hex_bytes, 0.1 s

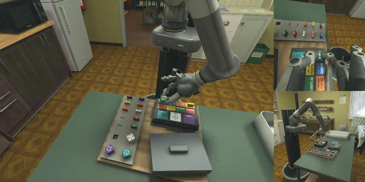R 130 475 476, -61 76 24, 27 -8 96, 2, tips 0 -14 175, 30 105 172, 0 12 177, -30 105 172. Base. Camera 580, -1 68 74, 100 1 0

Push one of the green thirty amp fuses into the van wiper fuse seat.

7F78018137F680080BFFF800800800800800800800800800800800800800800800
